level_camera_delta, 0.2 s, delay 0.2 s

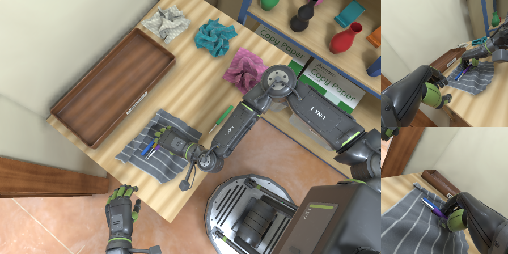R -91 906 176, -35 91 22, -77 -41 49, 8, tips 16 38 123, 21 61 125, 4 60 124, -13 58 122, -27 59 109. L -160 824 -6, 15 89 43, 30 37 -88, 24, tips 15 -27 124, 21 -66 126, 4 -67 125, -13 -67 122, -28 -69 109. Base. Camera 933, 1 97 25, 100 -1 0

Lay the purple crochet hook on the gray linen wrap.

R500500500500500500506t500496500i500504500m500504500r500504500l500504500 L500500500500500500499t500500500i500500500m500500500r500500500l500501500 B500500500
